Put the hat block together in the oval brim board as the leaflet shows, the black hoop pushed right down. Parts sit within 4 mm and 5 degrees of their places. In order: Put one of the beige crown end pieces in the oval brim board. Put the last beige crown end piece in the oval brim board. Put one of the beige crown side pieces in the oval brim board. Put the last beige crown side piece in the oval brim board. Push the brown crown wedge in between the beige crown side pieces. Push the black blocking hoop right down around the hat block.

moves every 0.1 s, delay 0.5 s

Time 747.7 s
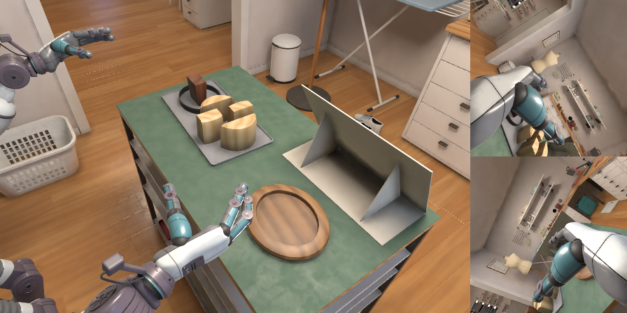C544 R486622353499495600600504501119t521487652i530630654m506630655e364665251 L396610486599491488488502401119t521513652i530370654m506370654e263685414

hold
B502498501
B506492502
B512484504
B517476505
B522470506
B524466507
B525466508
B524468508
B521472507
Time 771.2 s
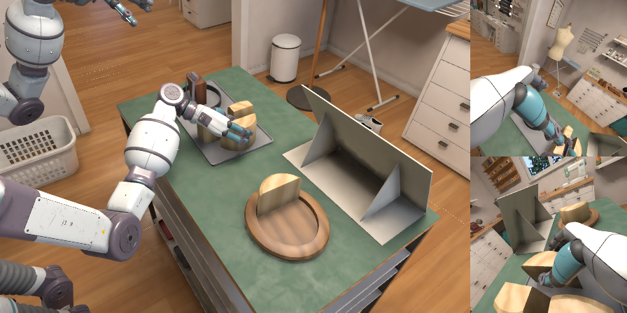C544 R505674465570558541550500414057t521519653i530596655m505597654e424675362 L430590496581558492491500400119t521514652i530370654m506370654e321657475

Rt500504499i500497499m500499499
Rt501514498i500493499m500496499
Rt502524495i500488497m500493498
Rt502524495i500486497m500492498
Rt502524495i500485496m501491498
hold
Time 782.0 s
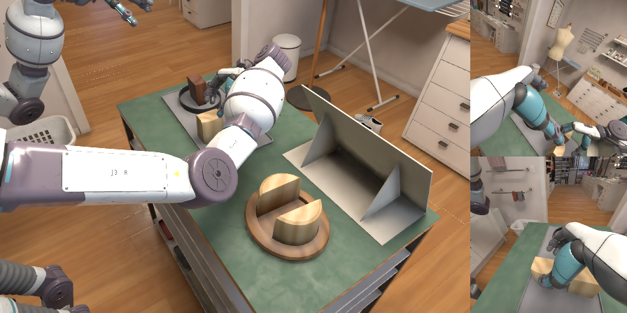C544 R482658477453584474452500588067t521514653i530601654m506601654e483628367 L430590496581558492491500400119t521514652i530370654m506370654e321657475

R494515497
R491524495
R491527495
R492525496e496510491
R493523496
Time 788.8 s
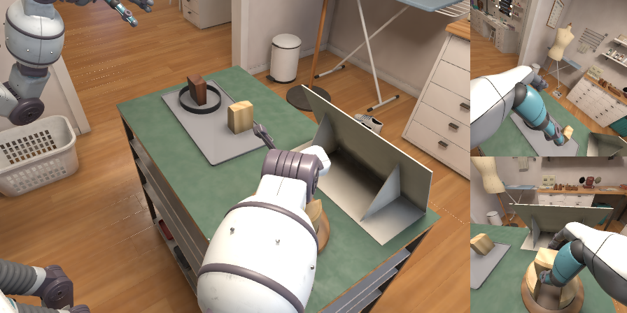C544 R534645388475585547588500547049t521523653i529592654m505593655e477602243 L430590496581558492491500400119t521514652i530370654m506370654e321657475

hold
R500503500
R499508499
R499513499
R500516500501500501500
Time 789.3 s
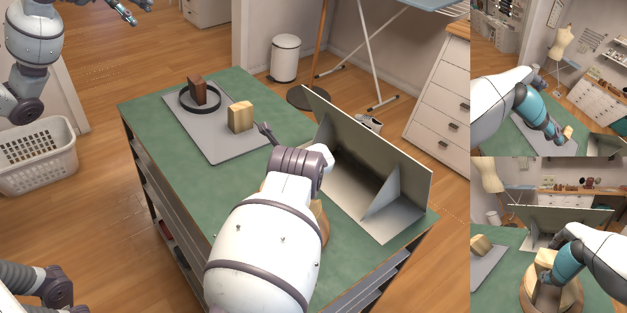C544 R536645389476586546588499547049t521523653i529592654m505593655e479605246 L430590496581558492491500400119t521514652i530370654m506370654e321657475

R500523500
R499530500
R496531498
R493527496
R488520493
R485514492499499499500e494494490
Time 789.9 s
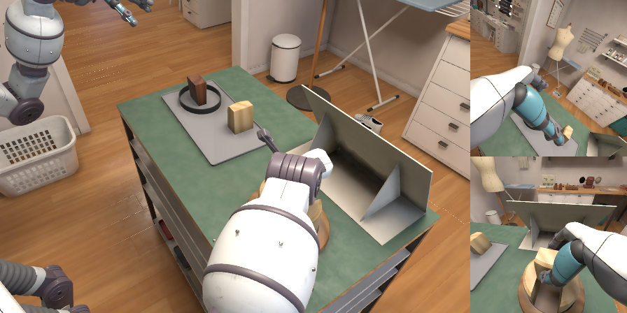C544 R536649389476585546588499547049t521523653i529592654m505593655e478607246 L430590496581558492491500400119t521514652i530370654m506370654e321657475

R484510491e495490489
R484508491
R484510491500500501500
R486509492
R491511494
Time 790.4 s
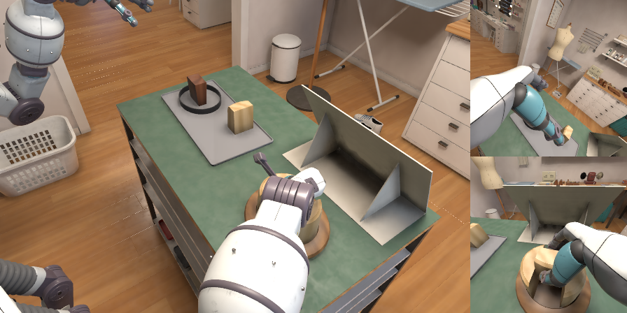C544 R532664387475585547588500547049t521523653i529592654m505593655e473612244 L430590496581558492491500400119t521514652i530370654m506370654e321657475

R496511497
R499508499
R500503500
hold
hold
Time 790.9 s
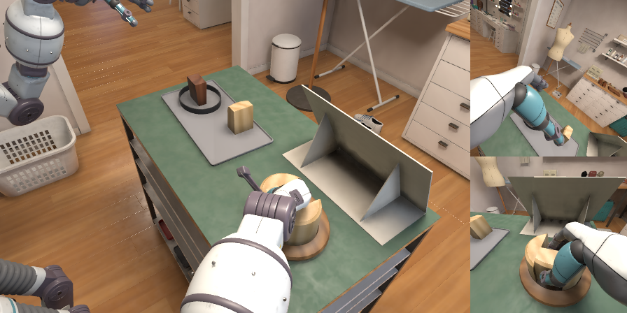C544 R525669383475585546588500548049t521523653i529592654m505593655e470610239 L430590496581557492491500400119t521514652i530370654m506370654e321657475

R500501500t501512498i500492499m500495499 L512511498500497501500t500497501i500503501m500503500
R500502500t501500500i500499500m500499500 L525524497500494502500t500494501i500507501m500507500
Rt500499500i500501500m500501500 L536535495500491504500t500490501i500510501m500510500e520510488
R501499500 L539538495500490505500t500489501i500510500m500511500e523509487
R500488500t499500500i500501500m500501500 L541539495500489505500t500489500i500509500m500511500e527509485
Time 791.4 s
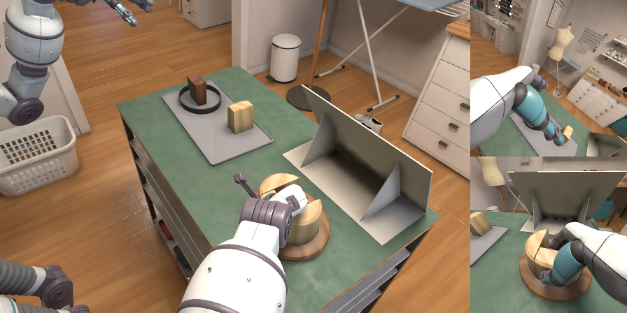C544 R524671382475585546588500548049t521523653i529592654m505593655e470611239 L430590496581558492491500400119t521514652i530370654m506370654e321657475

R499475499501500500500i500501500m500501500 L541539495500489504500t500490500i500510500m500511500e529509483
R495465495503500501500t500496500i500505500m500505500 L541539495500489504500t500490500i500511500m500511500e530508482
R489461492505499503500t500493500i500507500m500507500e497470484 L540539495500490504500t500490500i500511500m500511500e530508482
R484462488507499504500t500494500i500506500e480498480 L537535495500491504500t499500500i500499500m500501500e529505483
R480467484508500505500e466522479 L533533495500491504500t500491500i500504500m500503500e527504484
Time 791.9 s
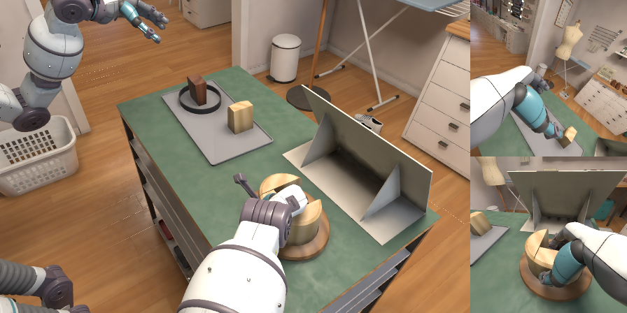C544 R524671382475585546588500548053t522521653i529594655m505595655e470611239 L444604494579562502503499400100t522502654i530383655m506382654e328660470

R475470479510500506500e456532477 L533532495499491504500t500501500i500502500m500502500e528503484
R469469475511500507500 L536535495499490504500t500497500i500503500m500505500e531501482
R464472471512500508500 L540538495499490504500t500498500i500503500m500504500e534500480
R461474469513499508500 L541539495499489504500t501486499i500508499m500504499e536498480
R462480470513499507500 L541539496499489504500t500501500i500500499m500501500
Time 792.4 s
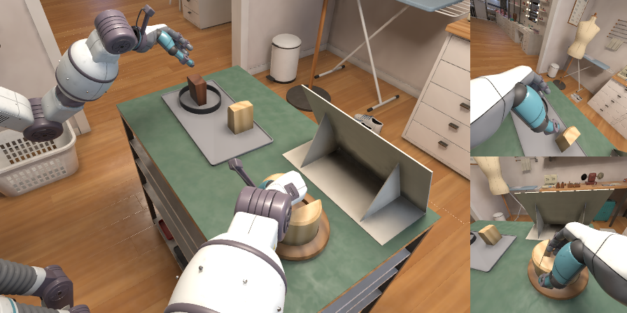C544 R519654379472581552588499548066t521515653i529600655m505601655e468602233 L463624493572567515520500402076t521491654i530394655m506394654e342664461

R467485474511499506500 L541540496499489504500t500501500i501500500
R476490482508499505500 L540537496498490504500t499504500i500498500
R488496491 L536534496498491503500e534490482
L527526497499493502500
L514514499
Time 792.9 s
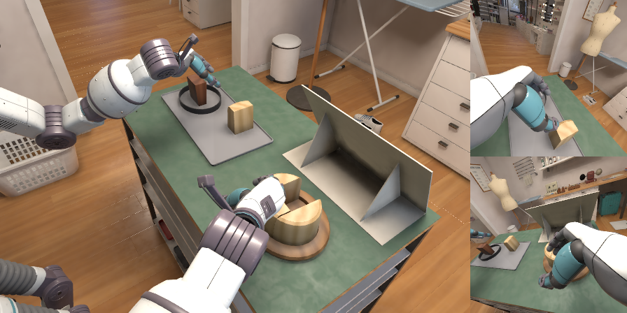C544 R502639366464566566588500548066t521515653i529601655m505602655e441618222 L482642491564572525537500407060t522481653i530402654m506400654e358664452

R500500501 L503504500
hold
hold
L504510502
L509521504499500501500
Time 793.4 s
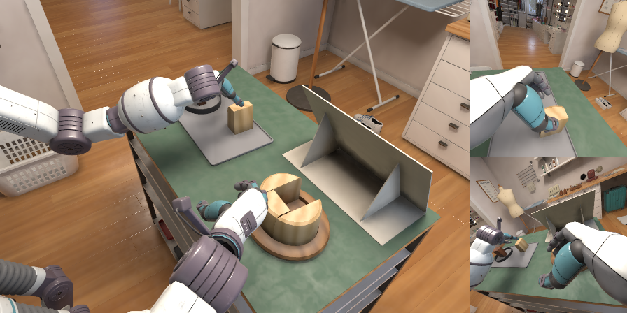C544 R494635360461558572588500548066t521515653i529601655m505602655e424625218 L498659490556576533551500414064t521484653i530400654m506399654e375660442

L510528505e501497505
L510526505e499494514
L507524506e499495511
L506520505e500498503
L504510502
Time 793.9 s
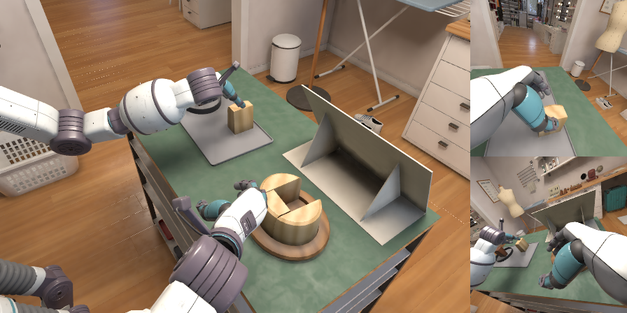C544 R494635360461558572588500548066t521515653i529601655m505602655e424625218 L499661490556576533551500414064t521484653i530400654m506399654e376660441

L502504500500501500500
hold
hold
hold
Lt500496500i500504500m500503500
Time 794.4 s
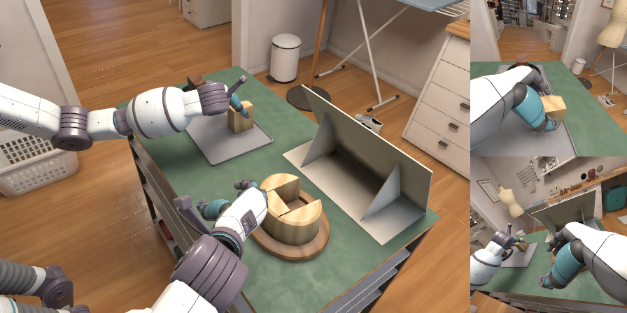C544 R494635360461558572588500548066t521515653i529601655m505602655e424625218 L504673493555577532551500414064t521484653i530400654m506399654e377658444

Lt500495500i500505500m500505500
Lt500495500m500505500
Lt500496500i500504500m500505500
Lt500496500i500504500m500505500
Lt500496500i500504500m499500500
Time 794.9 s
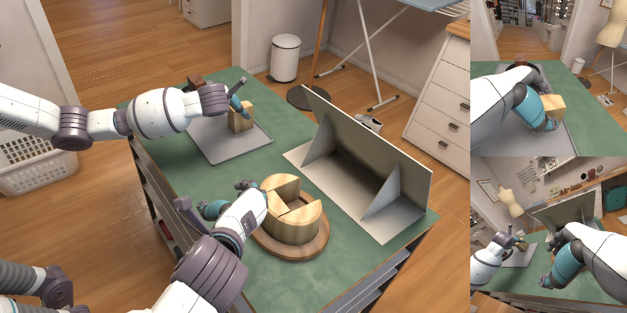C544 R494635360461557572588500548066t521515653i529601655m505602655e424625218 L504673493555577532550500414064t521484653i530400654m506399654e377659444

Lt500501500i500500501m500499500
Lt501492499i500504500m500503499
Lt501483497i500510498m500507498
Lt502476495i500515497m500509498
hold
Lt502476495i500515497m500510498
hold
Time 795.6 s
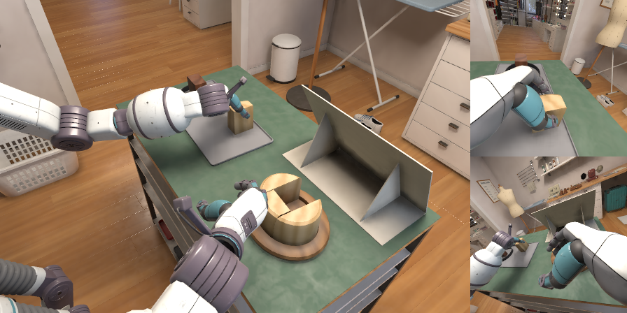C544 R494635360461557572588500548066t521515653i529601655m505602655e424625218 L504673493555577532550500414051t521478653i530407655m506405654e377659444

hold
L500487498500501500500
L502475495500502500500
L505463489500506500500
L508462481500511500500e502494508
L511461473500516500500e500495510
L514463468500518500500e500494509
L516467465500520500500e501495506
L516470464500521499500e502495505
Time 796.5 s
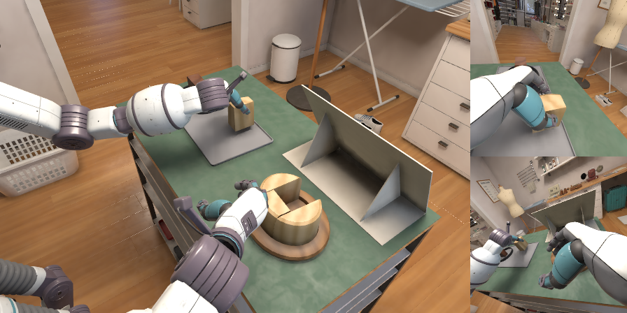C544 R494635360461557572588500548066t521515653i529601655m505602655e424625218 L504667491556577531549500413049t522476653i530408654m505407654e377658445

L517476462499521499500e502496504
L518479461499521499500e504495504
L519483459500521500500e505495502
L519487458500521500500e506496501
L520490456499521499500e506496499
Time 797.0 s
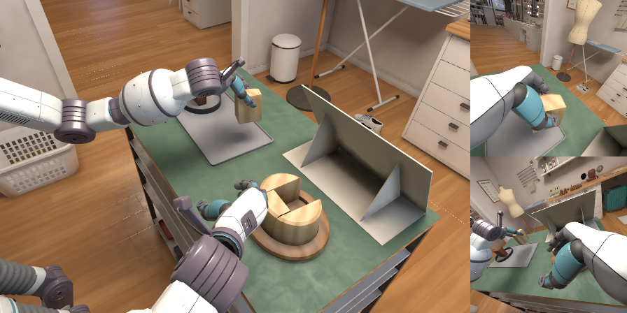C544 R494635360461557572588500548066t521515653i529601655m505602655e424625218 L511649476562577514522501402049t522476653i530408654m505407654e378655448

L521493456499521499500e507495499
L521496455499521499500e508494498
L521498455499521500500e509492500
L522500454500521500500e510484511
L522499455500521499500e512481512
